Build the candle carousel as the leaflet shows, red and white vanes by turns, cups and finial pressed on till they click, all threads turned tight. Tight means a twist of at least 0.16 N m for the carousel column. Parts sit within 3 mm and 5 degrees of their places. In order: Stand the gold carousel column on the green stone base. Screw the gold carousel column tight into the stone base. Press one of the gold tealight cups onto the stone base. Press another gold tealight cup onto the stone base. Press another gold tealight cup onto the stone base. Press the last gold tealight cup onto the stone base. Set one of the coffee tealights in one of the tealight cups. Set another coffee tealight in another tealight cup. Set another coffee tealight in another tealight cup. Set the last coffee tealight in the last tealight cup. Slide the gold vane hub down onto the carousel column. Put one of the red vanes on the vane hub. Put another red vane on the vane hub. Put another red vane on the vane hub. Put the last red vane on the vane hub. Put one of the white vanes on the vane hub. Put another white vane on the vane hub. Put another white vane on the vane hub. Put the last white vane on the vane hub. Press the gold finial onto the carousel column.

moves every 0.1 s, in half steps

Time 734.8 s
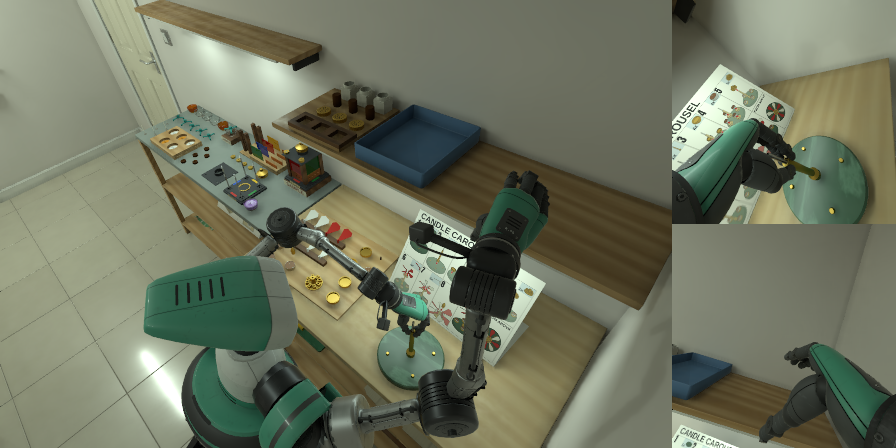C544 R557611371518563575558431544096t515488623i521606624m504606625r487607622l472604602e534682320 L532742390499600497401499513004t516465624i525447626m506445625r490459558l479460553e447697455

L500502500498604501500t499485495r500499499l500499499
L500502500498602501500
L500502500498604501500e527542476
L500502500498606501500m500507497r499499499l500499499
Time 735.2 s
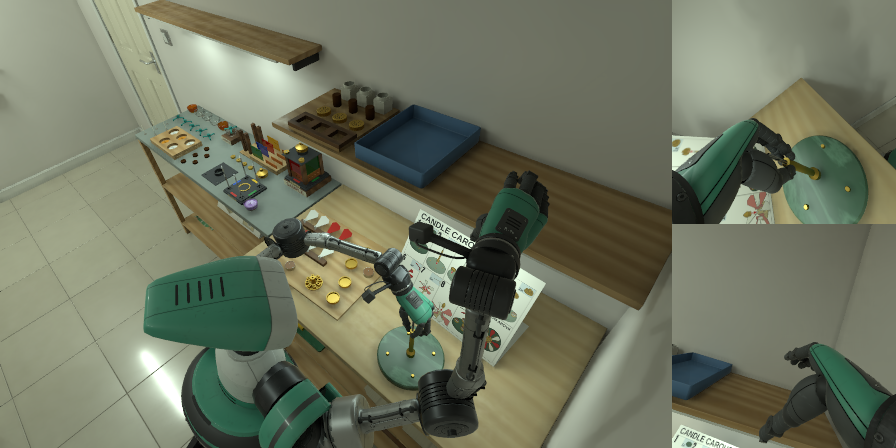C544 R556611371518563575558431544096t515488623i521606624m504606625r487607622l472604602e534682320 L532742390497600499437499578005t516465624i524446626m506445625r490459557l478459552e450708454

L500502500498606501500e554514434
L499504498497600503500e553486421
L499502498500584503500e546466417
L497502500501560502500
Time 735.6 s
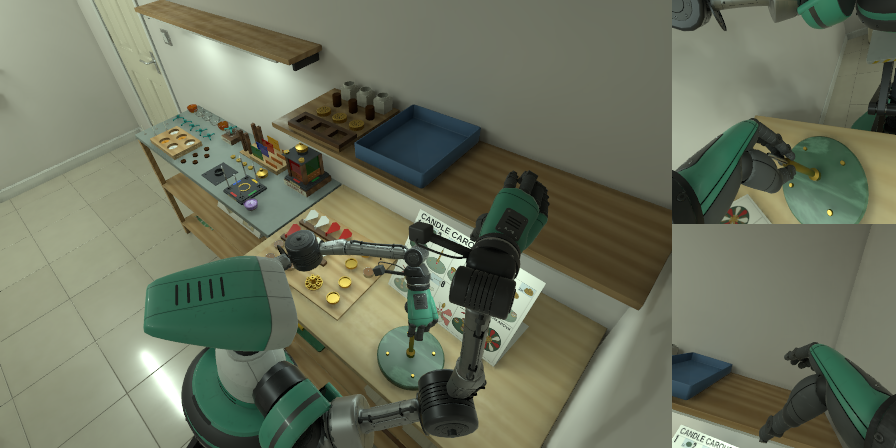C544 R557611371518564575558431544096t515488623i521606624m504606625r487607622l472604602e534682320 L532742390497600500503500600005t516465624i524446626m506445625r490458556l478458551e460707439

L497502500501530502500
Lt498486495i497509496m499506497r500499500
Lt498484494i497510496
hold
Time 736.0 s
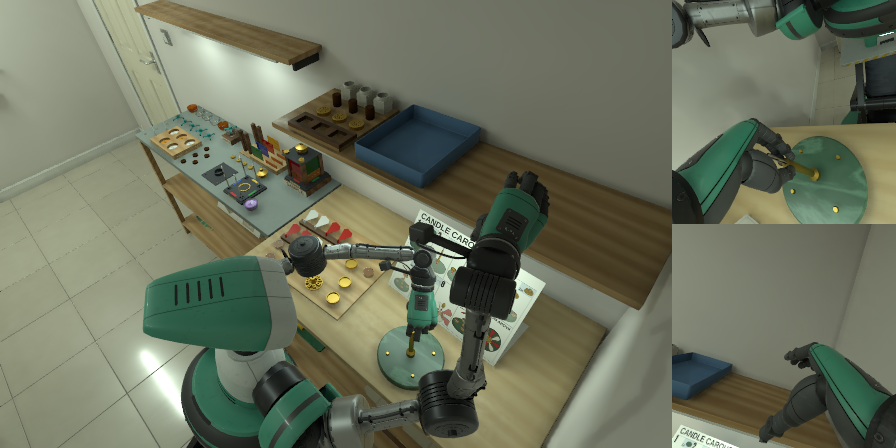C544 R556611371518563575558431544096t515488623i521606624m504606625r487607622l472604602e534682319 L532742390497600500517500599005t515465624i524447626m506445625r490457556l478458551e462706434

L500502500500494500500t500491497i499505498m500504498
L500502500500484500500t501499500i500501500m501501500
L501502502501466502500t501501500i500499500m501499500r500501500e481494538
L501502502501446502500t501501500i500498500m500498500
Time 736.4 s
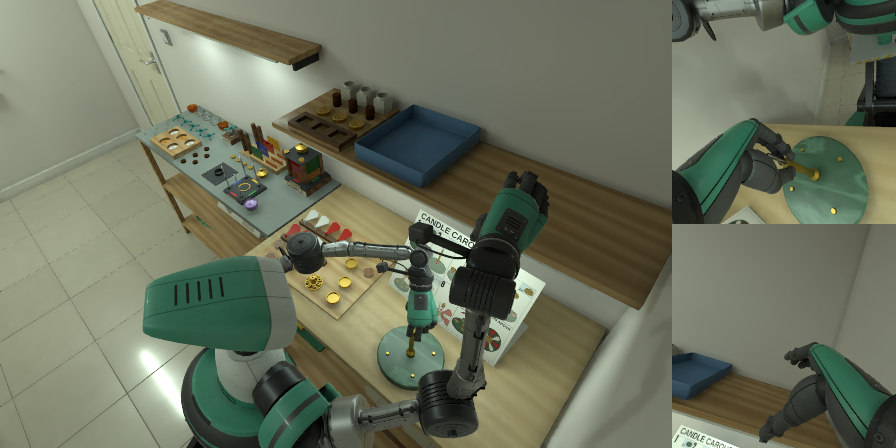C544 R556611371518563575558431544096t515488623i521606624m504606625r487607622l472604602e534682319 L532742390497600500505500600007t516467624i524446626m506444625r490457556l478458551e460706439

L500500503500426500500t500502500i500498500m500498500
L500498503500406500500t500503500i500498500m500497500e439468575
L498498501500396500500i499498500m500497500
L499498498497394500500t501500500i499498499m500498500e444422536
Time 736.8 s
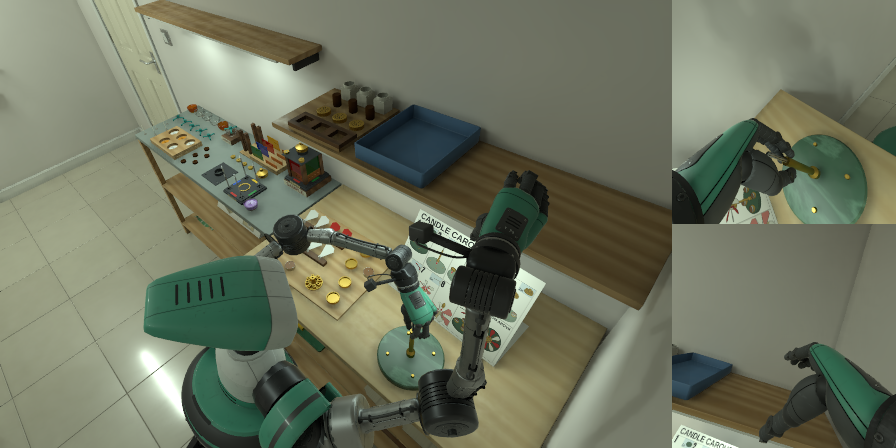C544 R556611371518564575558431544096t515488623i521606624m504606625r487607622l472604602e534682320 L532742391496600500444498583013t516470624i524442626m506441625r490458556l478458551e450700453

L499496498497398497500t500499500e453396504
L499496498499402498500i500500499
L499498498499404498500t500499500l500500501e478390445
L499498498500404500500t500499500i500497500m500499500r500501502
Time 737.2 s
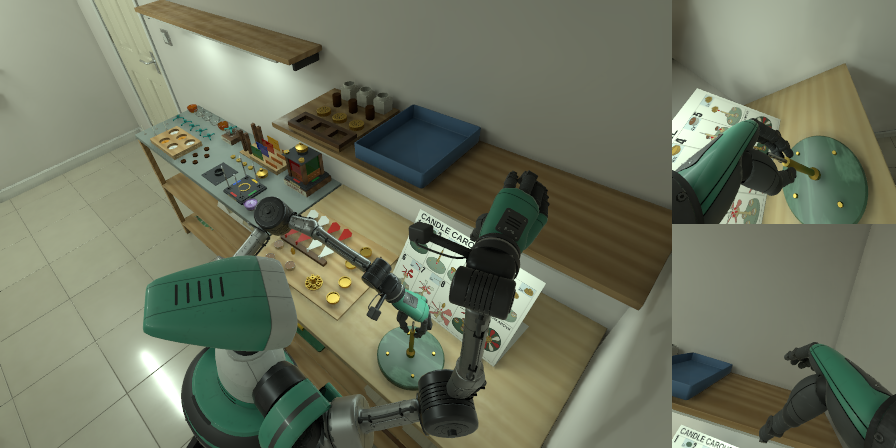C544 R556611371518563575558431544096t515488623i521606624m504606625r487607622l472604602e534682319 L532742390499600497403500525013t516469624i524441625m506440625r490458556l478458551e442677449

L499498498500402500500r500502503l501503503e502418408
L499498498500398500500t499500500i500498500r500501505l501503503e518454415
L502498499500394500500t499500500l501502504e541504440
L502500499500392500500r500500503l501500505e561546460
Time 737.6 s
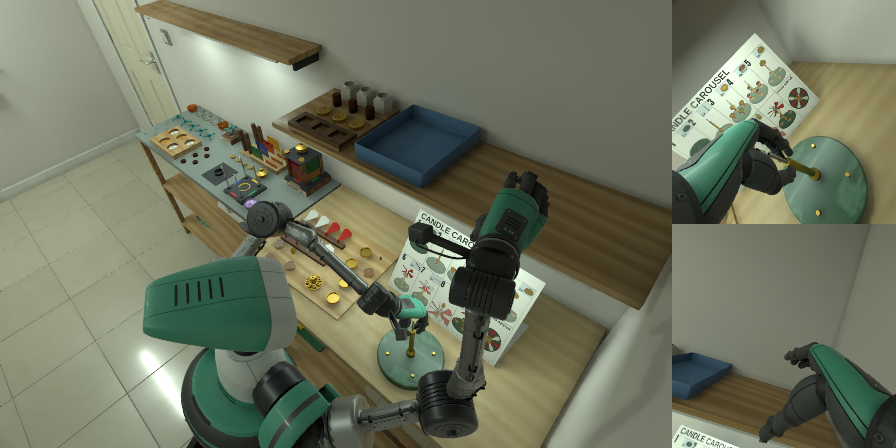C544 R556611371518563575558431544096t515488623i521606624m504606625r487607622l472604602e534682320 L532742391501600497412500453014t515468624i524439625m506439625r490460561l478461555e445668433

L502500499500392500500r500500502l500499504e572570463
L499500498500404500500r500500502e567576465
L499500498498420501500r500500502l500500502e556574467
L496502498498450501500r500500502
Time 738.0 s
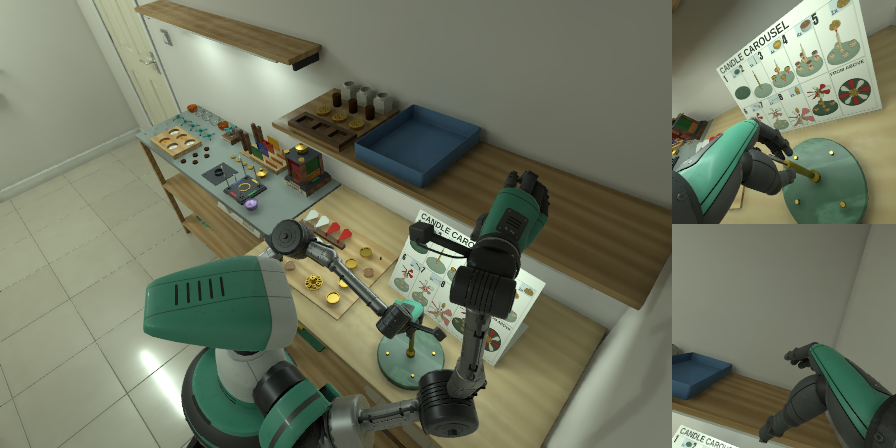C544 R557611371518563575558431544096t515488623i521606624m504606625r487607622l472604602e534682319 L532741391504600499462500408015t515469625i524439625m506439625r490460564l478461559e458682426

L496502498500480503500t501498499r500500502
Lt500499500
hold
Lt500499500i500501500m500501500r500500501
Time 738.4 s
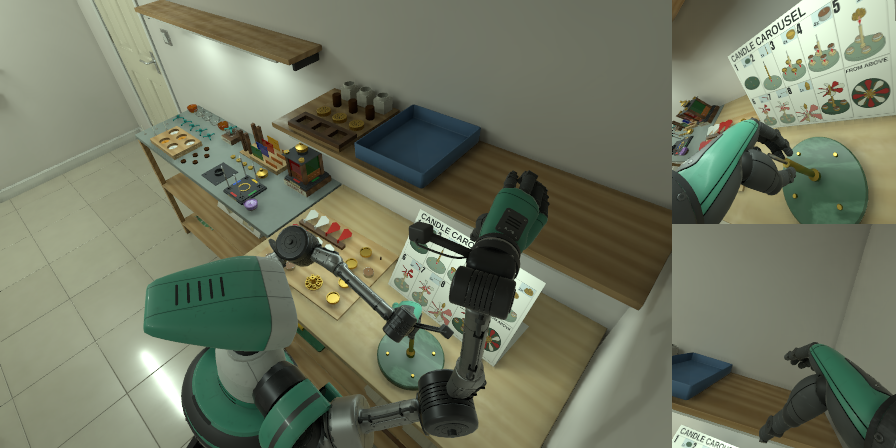C544 R556611371518563575558431544096t515488623i521606624m504606625r487607622l472604602e534682320 L532742390503600499470500405014t515468624i524439625m506439625r490460565l478461560e460684424

L500500500500502500500t500495500i500504500m500504500e501508507
L500500500500504500500t500495500i500504500e504514510
L500500503500506500500t499500500i500505500m500504500e502512511
L500500503500506500500t500501499i500505500m500504500e501512513
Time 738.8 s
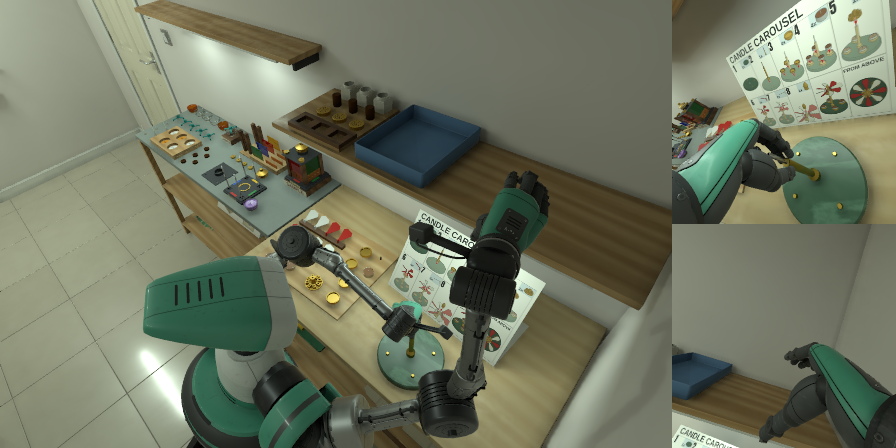C544 R556611371518563575558431544096t515488623i521606624m504606625r487607622l472604602e534682319 L532742390503600499468500405009t515467625i524443625m506443625r490460566l478461560e460686426

L500500500500512500500i500505500m500505500e498508515
L500500500500520500500t500498500i500502500m500499500
L500500500500540500500t501491498i499502499m500501499r500500499l501500499
L499500498500562500500t501484496i498504498m500504498r500500497l501500497
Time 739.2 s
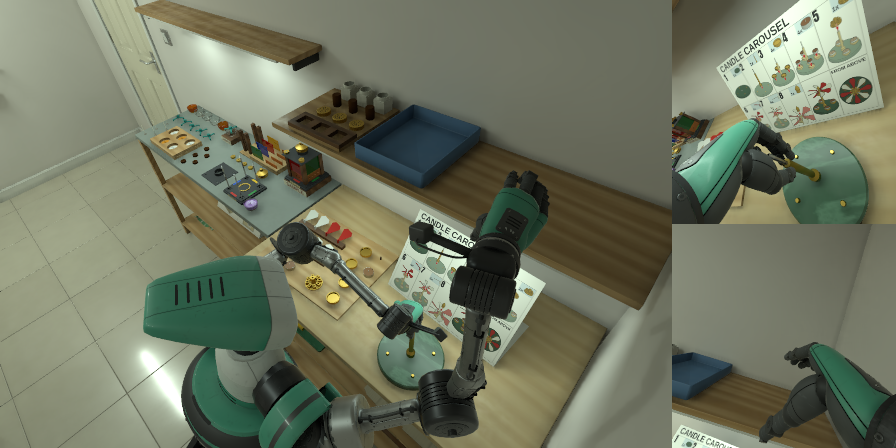C544 R557611371518563575558431544096t515488623i521606624m504606625r487607622l472604602e534682320 L532742391503600499452500412008t515467625i524445626m506444625r490460566l479461559e459687430

L498500501498582501500m500505497e469522580
L500500503498596501500i499506497m500506497r500500497
L500500503500604500500t500487496i499508497r500500497l501500497
L498500501499606498500t499485495m499507497
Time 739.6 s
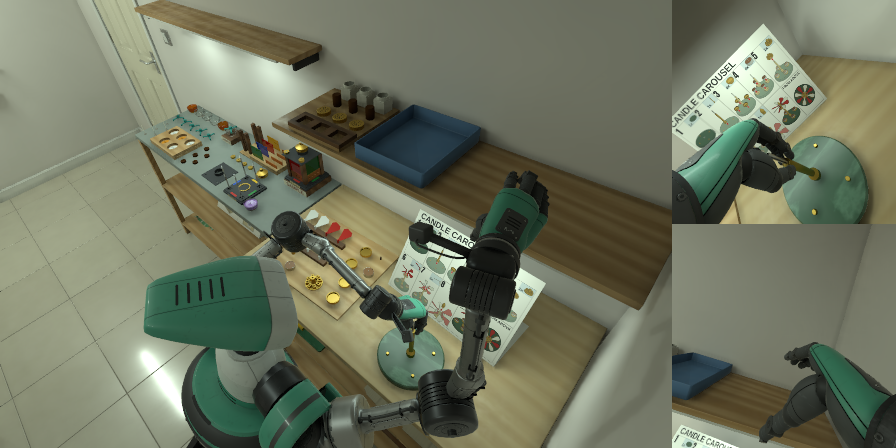C544 R556611371518563575558431544096t515488623i521606624m504606625r487607622l472604602e534682320 L532742390500600497408499462006t517465624i524445625m507445625r490460562l479461556e452692447

L500500500499606498500t499484494i498508497r500500497
L500500500500606500500r500499497l500500498e475548544
L501500502500604500500m500507496l500500498
L501500502498602501500
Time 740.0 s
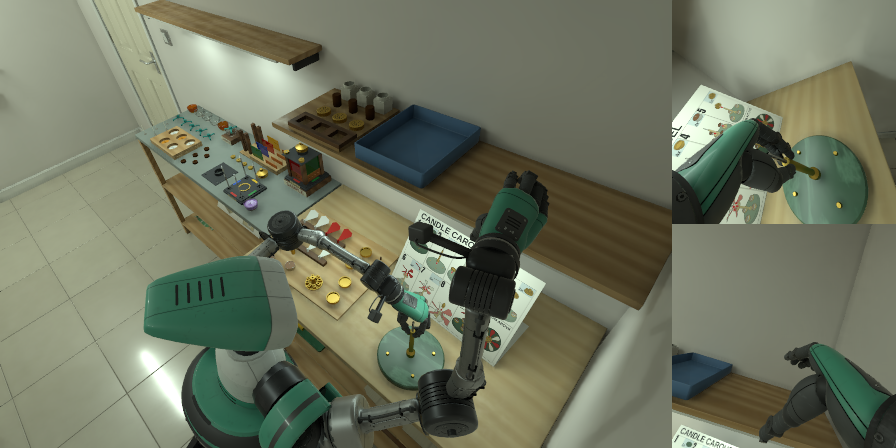C544 R556611371518563575558431544096t515488623i521606624m504606625r487607622l472604602e534682320 L532742390498600498407499538005t517464624i524444625m505445625r490459559l479461553e447702457

L501500502498602501500t498486495r500499498l500499499e521550487
L500502500498604501500
L500502500498606501500e550526445
L499502498500608503500t497486495i498509496r499499499l500499499e557500426
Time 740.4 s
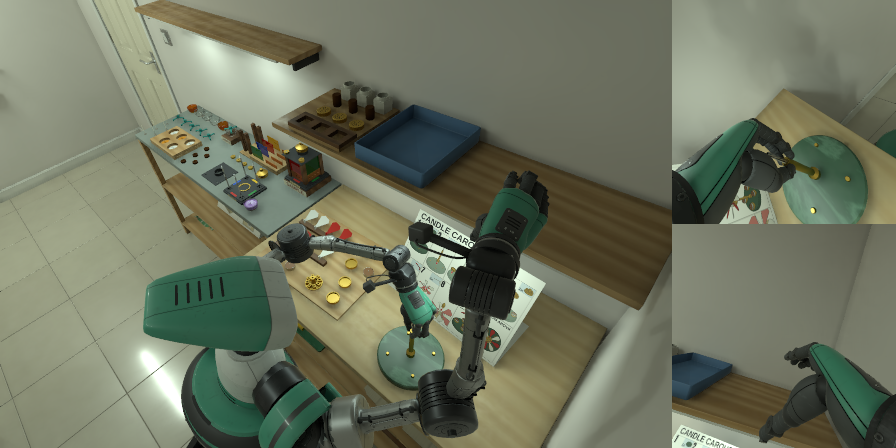C544 R556611371518563575558431544096t515488623i521606624m504606625r487607622l472604602e534682320 L532742390497600499459499591005t517464624i524444625m506444624r490458557l479460552e453711451

L499502498500596503500e552474420
L497502497498580501500e546462419
L497500497498550501500
L499500498501520502500
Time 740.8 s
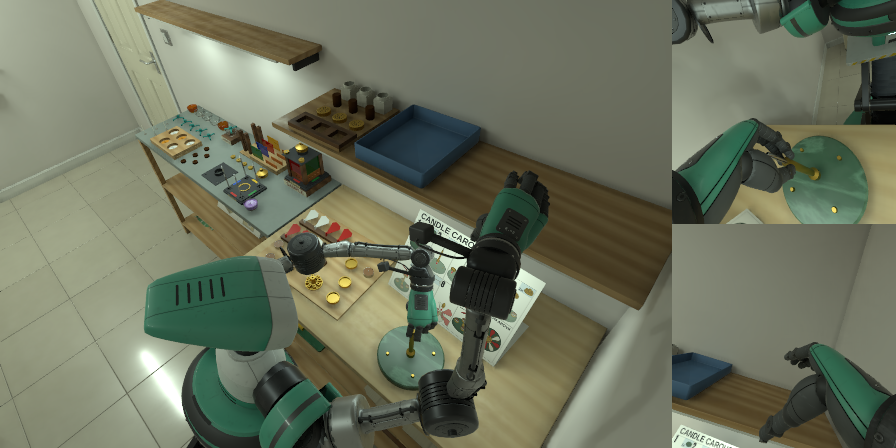C544 R557611371518563575558431544096t515488623i521606624m504606625r487607622l472604602e534682320 L532742390497600500514500599005t517464624i524445625m506445624r490458556l478459551e462706436

L497500500501504502500
hold
Lt497487496i498507498m500506498r500499499l500499500
L499500498501492502500t499494498i499503499m500503499
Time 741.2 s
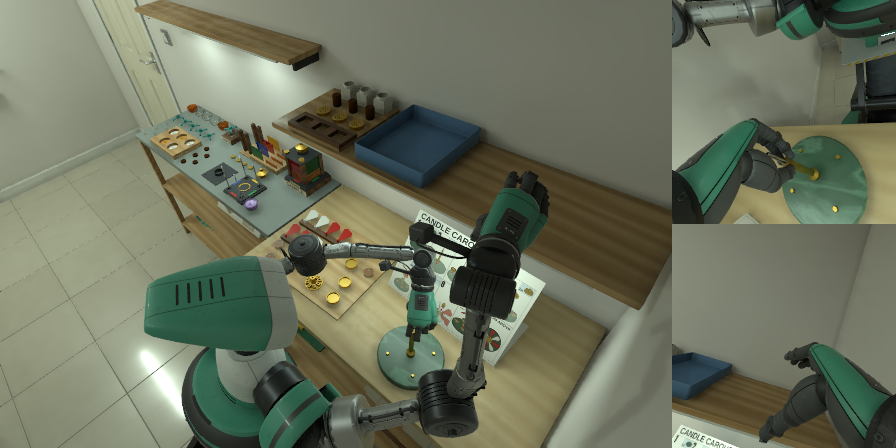C544 R557611371518564575558431544096t515488623i521606624m504606625r487607622l472604602e534682320 L532742390497600500516500599005t516464624i524445625m506444624r490458556l478459551e462706435

L499500498500480500500t501500500i500499500m500500499r500501500l500501500e487494525
L500500500500462500500t501501500m500499500r500501500l500501500
L498500501500442500500t501501500i500498500m500498500
L498500501500420500500t500502500i500498500m500498500e448480575
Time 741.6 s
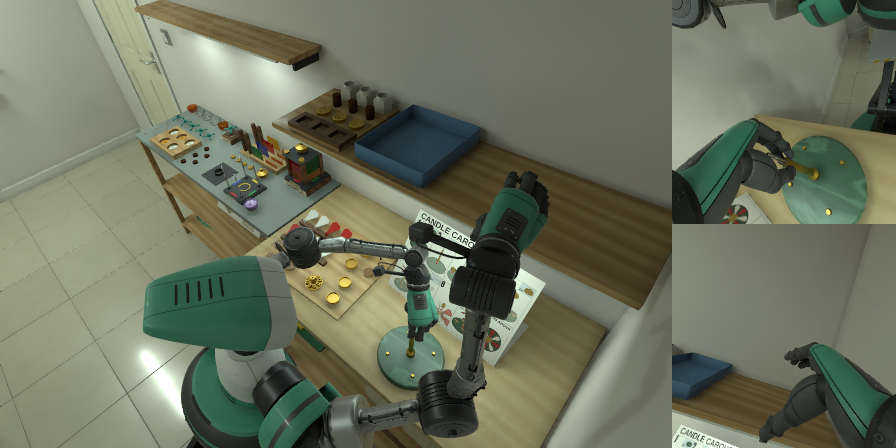C544 R556611371518563575558431544096t515488623i521606624m504606625r487607622l472604602e534682319 L532742390496600500489499599009t516467624i524443625m506443625r490458556l478459551e458705443

L500498503500404500500i500498500
L498496501499398498500e443438550
L499496498499398498500t500499500
L499496498499402498500
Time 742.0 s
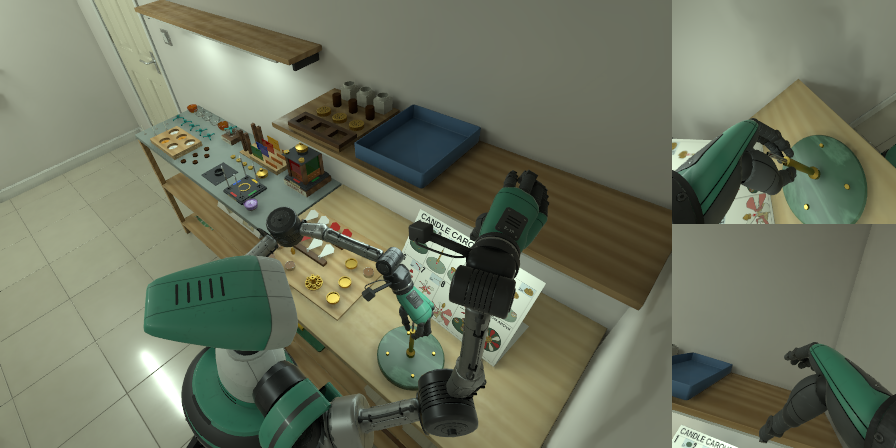C544 R556611371518564575558431544096t515488623i521606624m504606625r487607622l472604602e534682320 L532742390497600498426499567012t516468624i524441625m506441624r490458556l478459551e446693454

L499498498499404498500e471398470
L500498500499406498500
L499498498499404498500i500499500m500499500r500500501l501500501e492404422
L499498498500402500500
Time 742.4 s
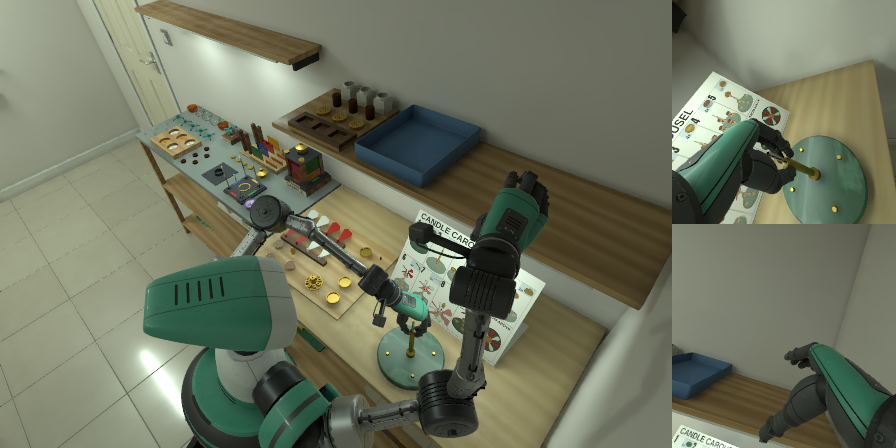C544 R556611371518564575558431544096t515488623i521606624m504606625r487607622l472604602e534682319 L532742390500600497400500504011t516467624i524441625m506441624r490458556l478459551e442672444

L502498499500396500500e524462418
L502498499500392500500e546512443
L502498499500392500500i500499500r500500502l500500502e562550461
L500500500500394500500e572574463
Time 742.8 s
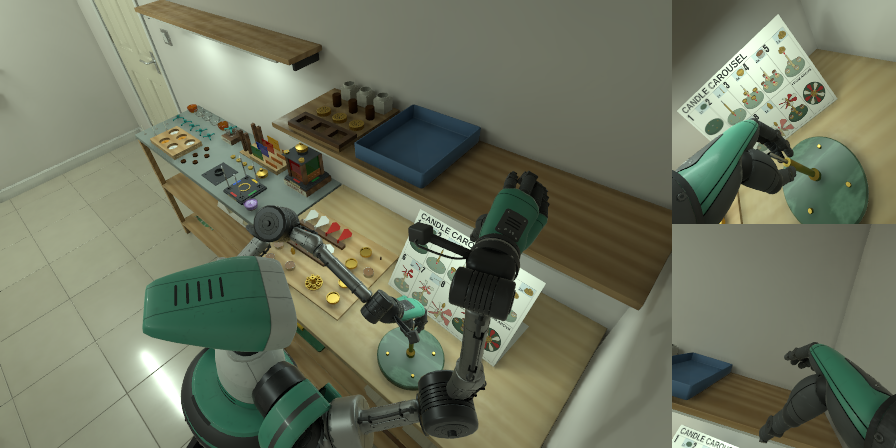C544 R556611371518563575558431544096t515488623i521606624m504606625r487607622l472604602e534682319 L532742391503600498425500434012t516467625i524440625m506440624r490458558l478459552e450672431

L500500500498406501500e563576466
L499500498498426501500t500499499l501501501e552570468
L499502498500458503500
L497502500500484503500
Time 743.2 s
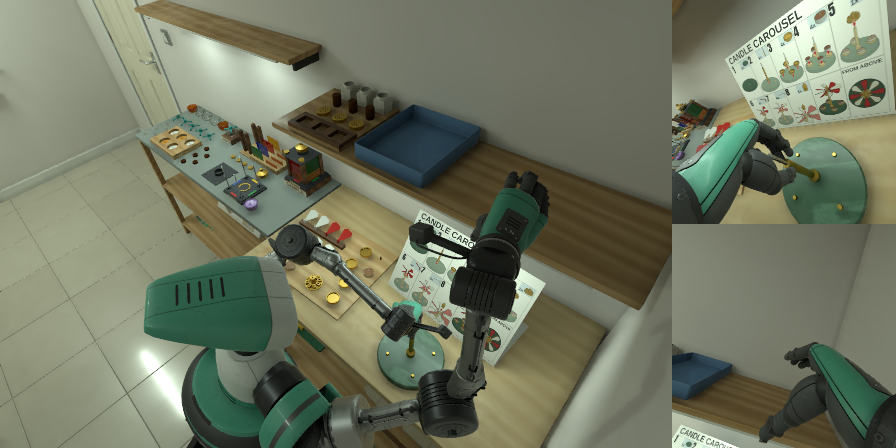C544 R557611371518563575558431544096t515488623i521606624m504606625r487607622l472604602e534682320 L532742390504600499469500405013t516468624i524439625m506440624r490458559l478460554e460685425

hold
L497500500t500498500
hold
Lt500498500
Lt499501500i499504500m501503501r500501507l500501505
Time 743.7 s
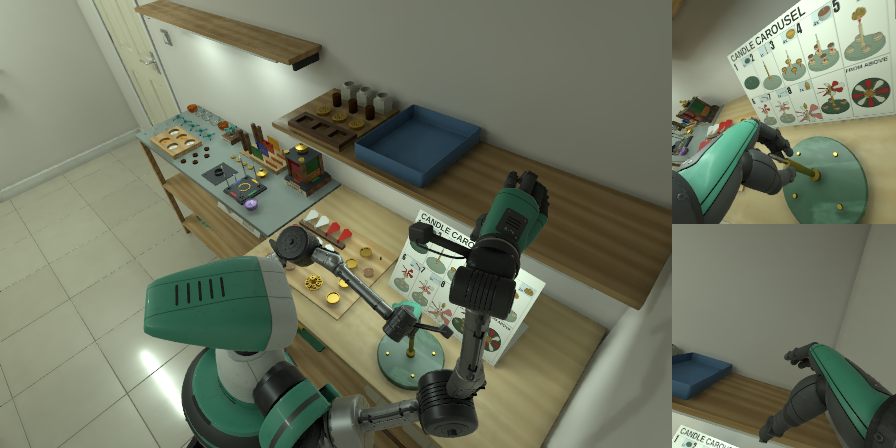C544 R556611371518563575558431544096t515488623i521606624m504606625r487607622l472604602e534682320 L532742390503600499470500405013t516467624i524439625m506440624r490458559l479460554e460685424

L500500500500504500500e504512507
L500500500500506500500i500505500m500504500e505518512
L498500501500506500500i500505500m500505500e501512513
L498500501500510500500i500505500m500505500e498508515
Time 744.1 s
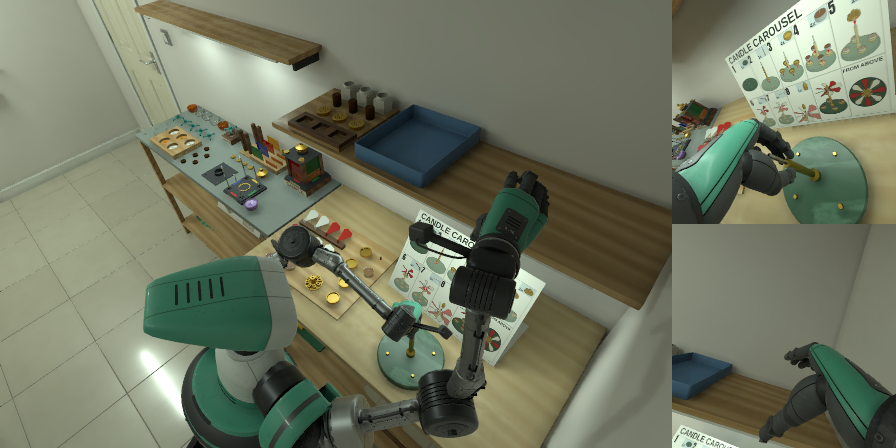C544 R557611371518563575558431544096t515488623i521606624m504606625r487607622l472604602e534682320 L532742391503600499467500406010t515469624i524444626m506444625r490459566l478461559e461687426

L500500500500518500500i499500500m500505500
L499500498500534500500t500495499i499502499m500501499
L499500498500554500500t501488497i499504498m499503497r500500497l501499498
L499500498500576500500t501486496i499507497m499504497e474518571
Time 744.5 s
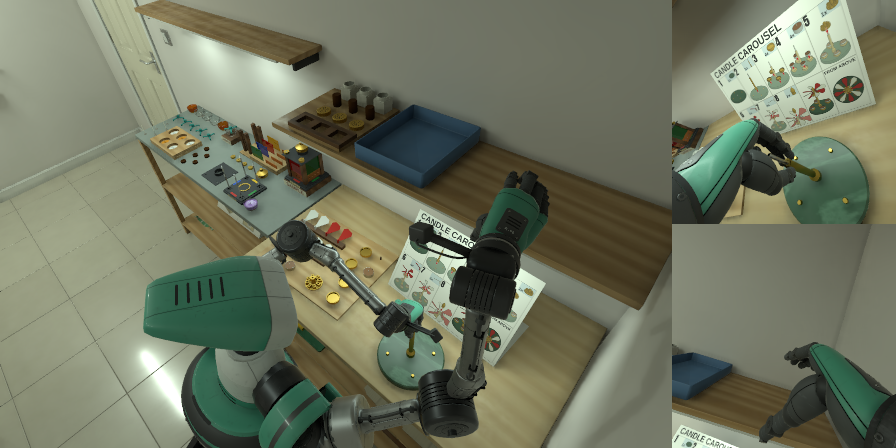C544 R556611371518563575558431544096t515488623i521606624m504606625r487607622l472604602e534682320 L532742391502600499445500417007t515467624i524445626m506447625r490459566l478461559e458687433

L500500500500594500500t501489497r500500497l501499497
L500500500498602501500t500490497i498508497r500500497
L500500500498604501500l500500498
L500500500500606500500t499488496i498509497m500505498r500500497l500500498
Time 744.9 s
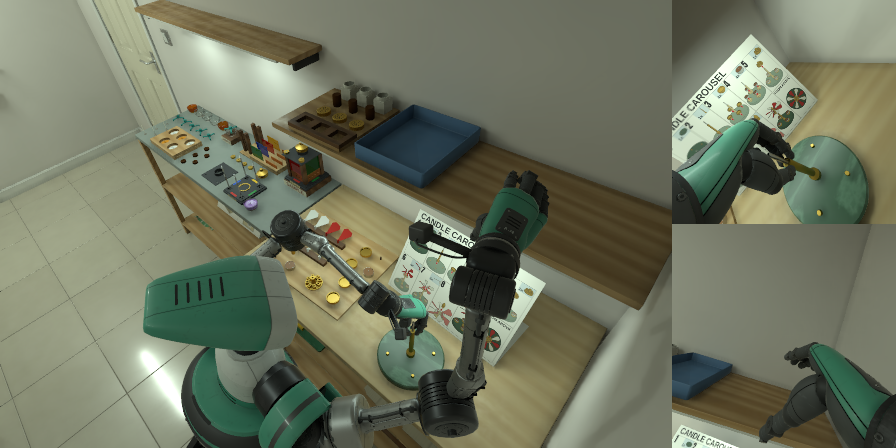C544 R556611371518564575558431544096t515488623i521606624m504606625r487607622l472604602e534682319 L532742390500600497403499474005t516466624i524445625m506447625r490459562l479460556e450694450

L499500498499606498500t499487496i498510497r500500497l500500498e470548551
L500500500497604500500t499485495i498511496m500506497l500499498
L500500500498602501500r500499497l500499498
L499502498498602501500i497511496m500507497l500499498
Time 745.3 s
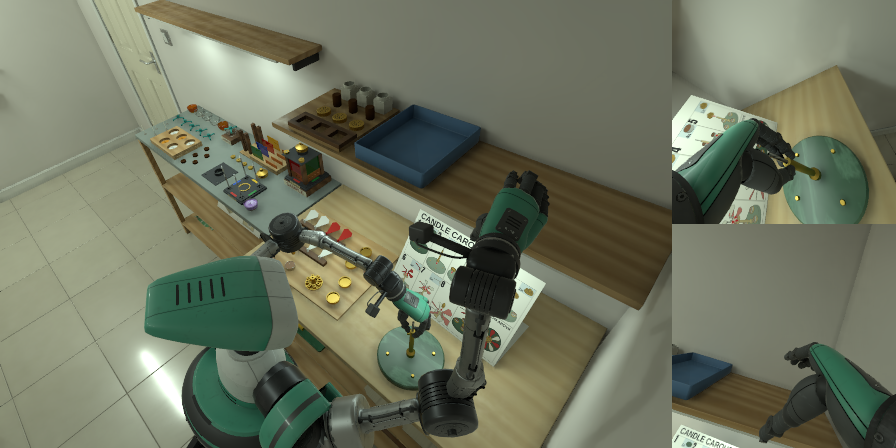C544 R556611371518564575558431544096t515488623i521606624m504606625r487607622l472604602e534682320 L532742390498600498413499549004t516465624i525445626m506447625r490459559l478459553e447705457

L499502498498604501500r500499498l500499498e532538472
L497502500500608503500
L497502500500608503500e555510430
L496504498498600501500t499485495i497512495m500508496r500499499e552482423
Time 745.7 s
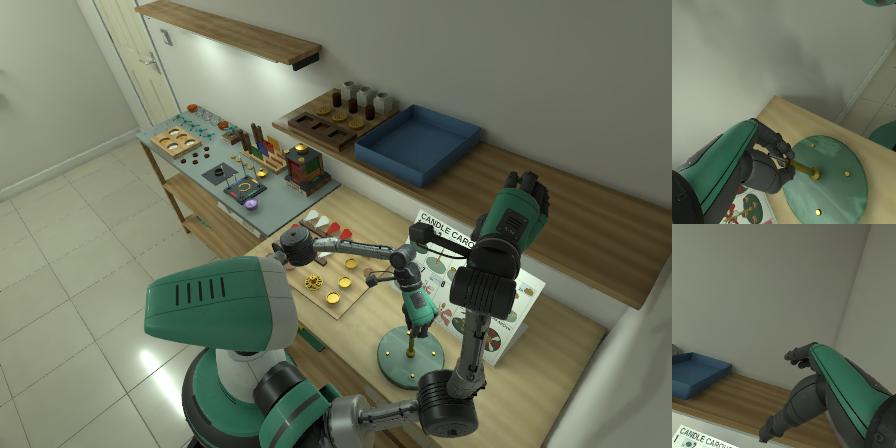C544 R557611371518564575558431544096t515488623i521606624m504606625r487607622l472604602e534682320 L532742390497600499472500596004t516465624i525445626m506447625r490458557l478458551e456711447

L496502498498584501500e545462421
L496502501501560502500e530466434
L496502501501530502500
hold
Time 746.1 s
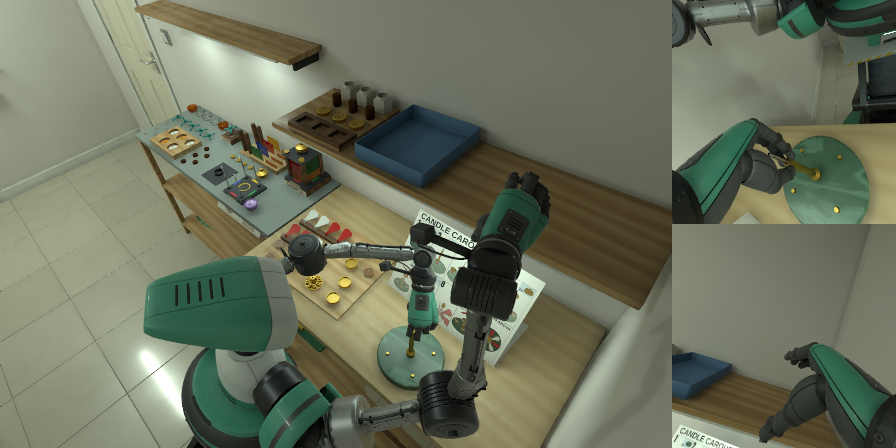C544 R557611371518563575558431544096t515488623i521606624m504606625r487607622l472604602e534682319 L532742390497600500516500599004t516466624i525446626m507447625r490457556l478458551e462705435

hold
hold
L498500501500500500500
hold
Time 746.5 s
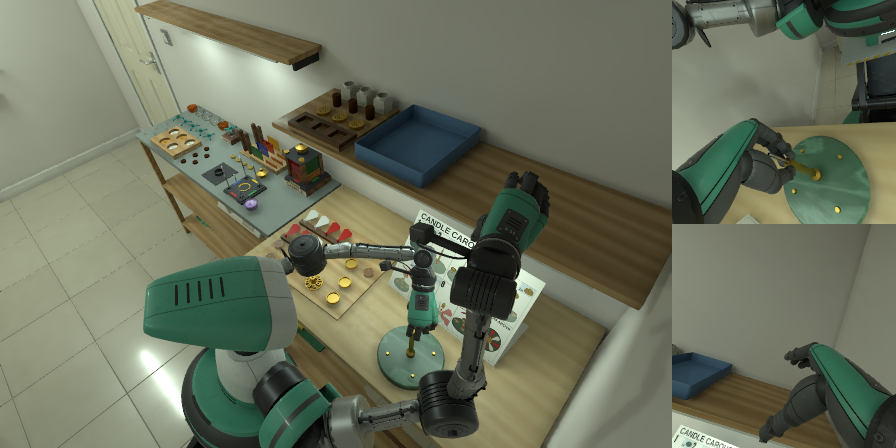C544 R557611371518563575558431544096t515488623i521606624m504606625r487607622l472604602e534682319 L532742390498600499517501599004t516466624i525446626m507447625r490457556l478458551e462706435

hold
hold
L500500500500500500500m499507497
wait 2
L500500500
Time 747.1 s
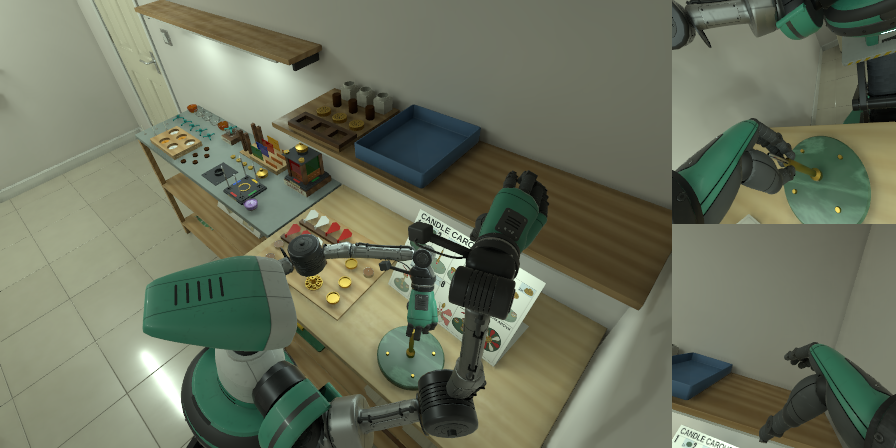C544 R556611371518563575558431544096t515488623i521606624m504606625r487607622l472604602e534682319 L532742390498600499517501599004t516466624i525446626m506447625r490457556l478458551e462706435

hold
L498500501501494502500t499491497i498506498m500504498
L497500503503484503500t500499500i500501500m500501500
L497502503503468503500t500501500i500499500m500499500
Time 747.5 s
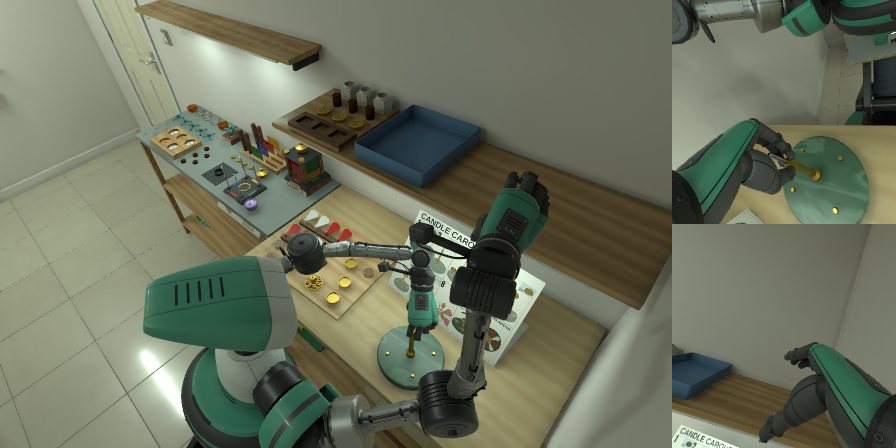C544 R557611371518563575558431544096t515488623i521606624m504606625r487607622l472604602e534682319 L532742390497600500509500600006t515467624i525445626m506447626r490457556l478458551e462706436

L497502503501446502500t500501500i500498500m500498500
L498502504500426500500t500502500i500498500m500498500e453486574
L498500504500408500500t500502500i500497500m500498500
L497498503500398500500t500502500i500497500m500498500e441448560
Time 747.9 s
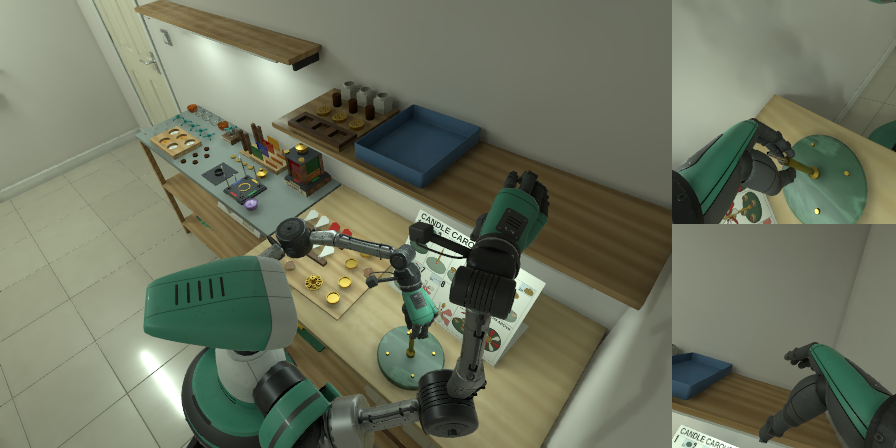C544 R556611371518563575558431544096t515488623i521606624m504606625r487607622l472604602e534682319 L532742391496600499453499588012t515469624i525442626m506443626r490457556l478458551e453703450

L497496500499394498500t501500500i499498499m500498499
L497496497499396498500t500498500e450398507
L497496497499402498500t500498500e464380471
L499498498499406498500i500497500m500497500r500502502l500501501
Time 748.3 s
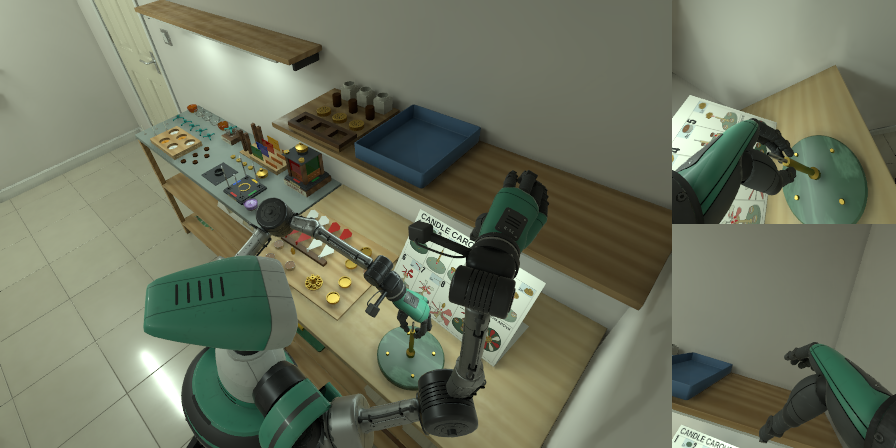C544 R556611371518564575558431544096t515488623i521606624m504606625r487607622l472604602e534682320 L532742391498600497406499533012t515468624i525440625m506442625r490458556l478458551e443683452

L499498498499404498500i500498500r500503503l500500503
L499500498500402500500r500501506l500501503e502418408
L500498500500398500500i499500500r500500504l501503504e518452412
L502498499500394500500r500500503l501502505e542504439
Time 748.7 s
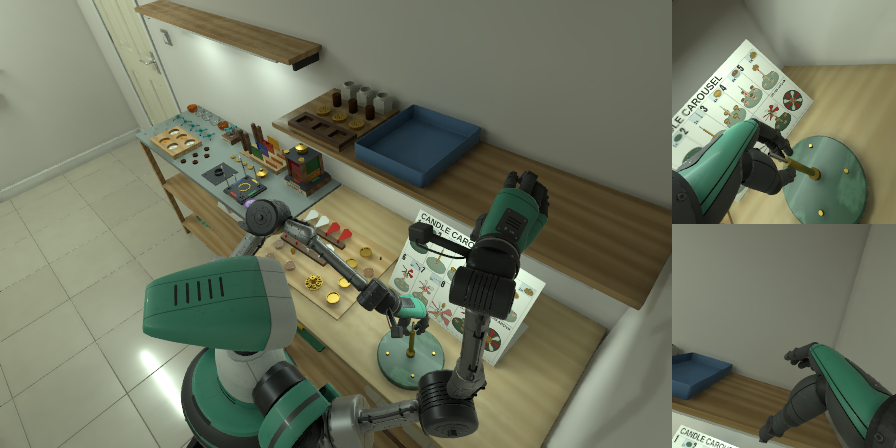C544 R556611371518563575558431544096t515488623i521606624m504606625r487607622l472604602e534682319 L532742391501600497408500462014t515468624i524438625m506439625r490459562l478461555e443666435

L502498499500392500500r500500502l500500503e559544461
L500498500500392500500r500500502l500499503e572570463
L499500498501404502500r500500502l500500502e567578465
L499502498501422502500t500499500r500500502e556574467
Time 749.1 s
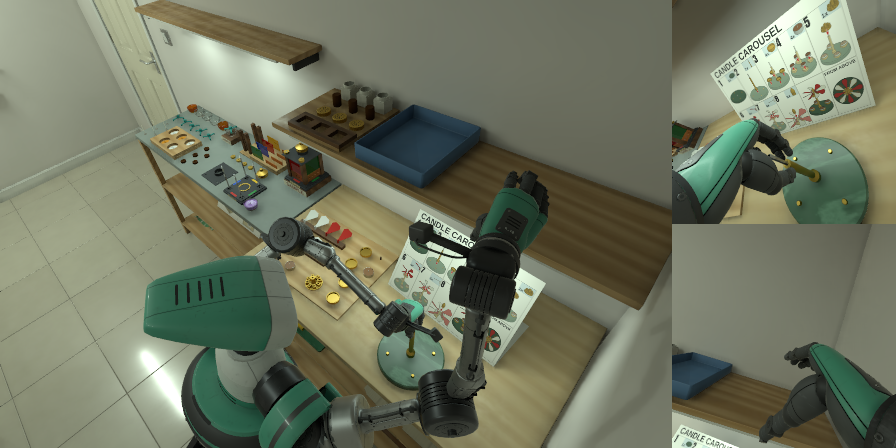C544 R557611371518564575558431544096t515488623i521606624m504606625r487607622l472604602e534682320 L532742391503600499456500410015t515469624i524439625m506439625r490460564l478461559e456679427

L499502498501452502500r500500502
L497502500498480501500
Lt500498500
L497500500
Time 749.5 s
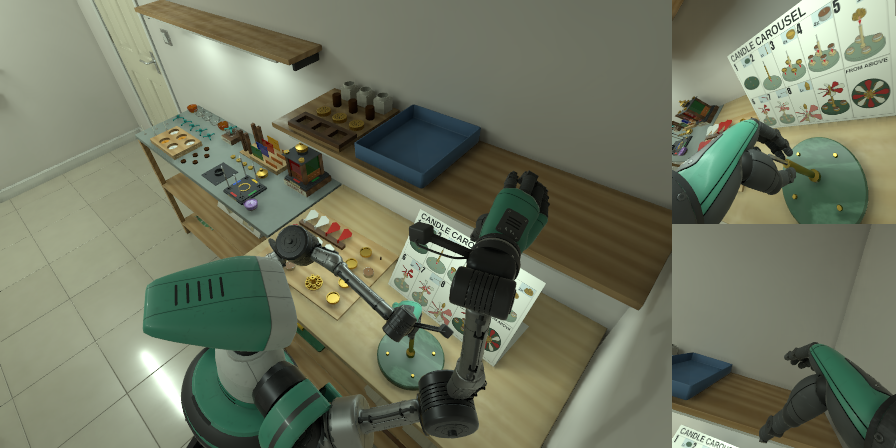C544 R556611371518563575558431544096t515488623i521606624m504606625r487607622l472604602e534682319 L532742391504600499470500405015t515468625i524439625m506439625r490460566l478461560e460684424

hold
Lt500498499
Li500504500m500504500e504508502
L500500500500502500500t500499500m500505500
L500498503500504500500i500504500m500505500e502510509
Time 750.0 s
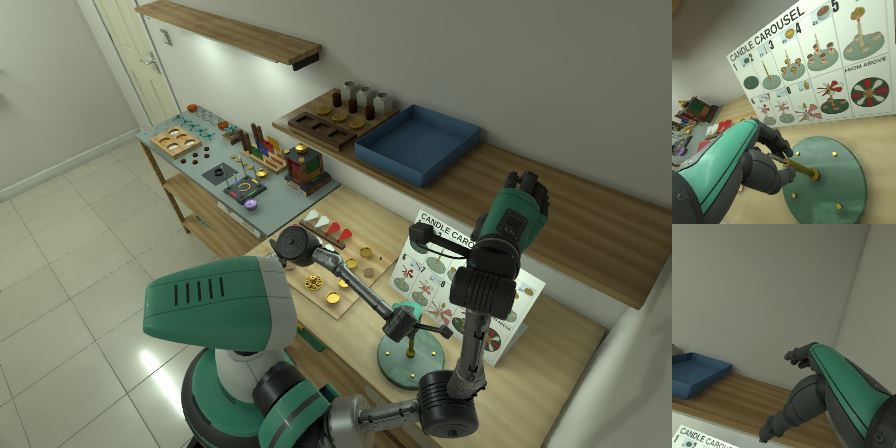C544 R557611371518563575558431544096t515488623i521606624m504606625r487607622l472604602e534682319 L532742390503600499469500405011t515467624i524441625m506442625r490460566l478461560e460685425

L498498501500506500500t500501500i500505500m500505500e502512511
L500500500500510500500m500505500e500514516
L500500500500516500500t500499500i500505500m500501500
L500500500500530500500t500495499i500501499m500502499
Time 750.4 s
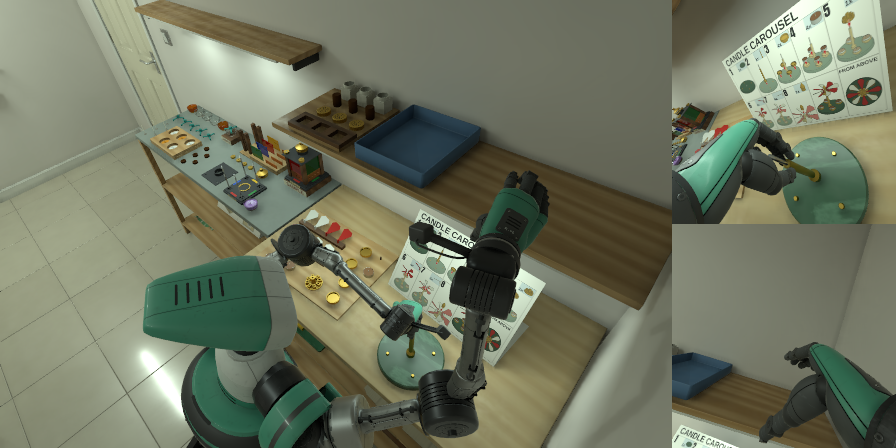C544 R557611371518563575558431544096t515488623i521606624m504606625r487607622l472604602e534682319 L532742391503600499462500407009t515469625i524445626m507446626r490460566l478461560e460687428

L499500498500550500500t501488497i499503499m499504498r500500499l501500499
L499500498500572500500t501485496i498504498m499506497r500500497l501500497e474518571
L500500500500590500500t500487496i498505498
L501500502500600500500t499489496i499507497r500500497l501500497
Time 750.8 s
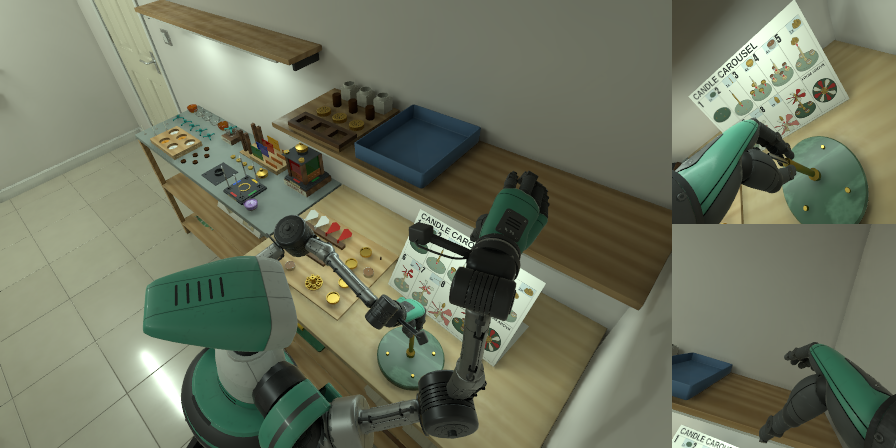C544 R556611371518563575558431544096t515488623i521606624m504606625r487607622l472604602e534682319 L532742390502600497422500437006t517466624i523444626m506446625r490460563l479461557e455690441

L501500502500606500500t499488496i499508497m500506497r500500497l501500498
L500500500500606500500t499486495m500507497l501500498e460540567
L498500501500606500500t498484495i498508497r500500497l500500498
L500500500498606501500l500500498
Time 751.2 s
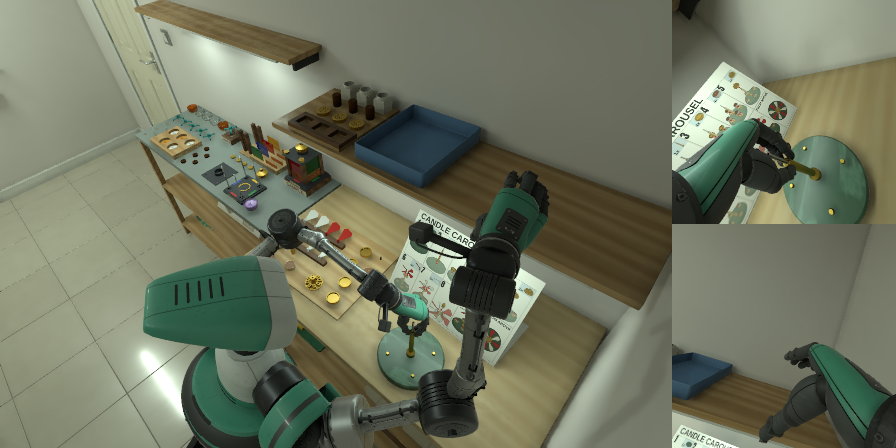C544 R556611371518563575558431544096t515488623i521606624m504606625r487607622l472604602e534682319 L532742390499600498400499510005t517465624i524445625m506446625r491460560l479461555e447698455

L500502500498602501500m500508496r499500497l500500498
L500502500498602501500r499499498l500499498
L500502500498604501500e530540476
L500502500498606501500
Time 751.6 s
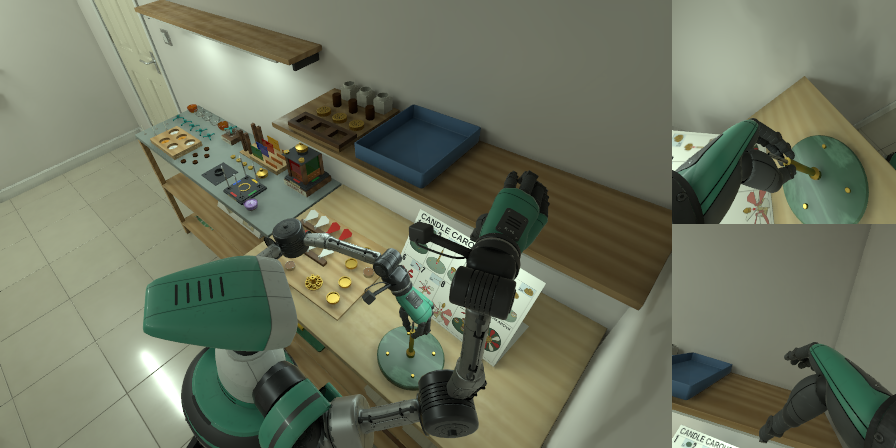C544 R556611371518563575558431544096t515488623i521606624m504606625r487607622l472604602e534682319 L532742390497600499434499576005t517465624i524445625m506446625r490459558l479460552e450709455

L500502500498606501500t497485495r500499499l500499499e552518435
L497504500500602503500e553488421
L497504500500588503500e548464418
L497502500501566502500t496485494i497509496m499507496r500499499l500499499e536464429
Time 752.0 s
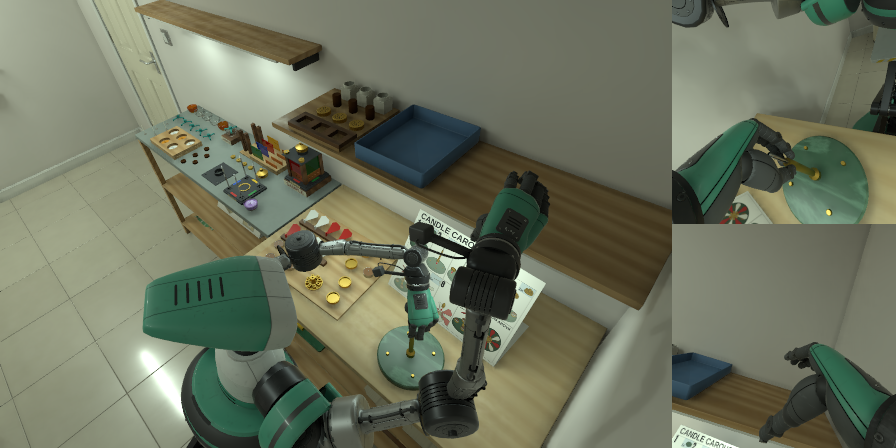C544 R557611371518563575558431544096t515488623i521606624m504606625r487607622l472604602e534682319 L532742390496600500501500600005t517465624i524445625m506446625r490459557l478459551e460708440

L497502500500536500500
hold
hold
hold
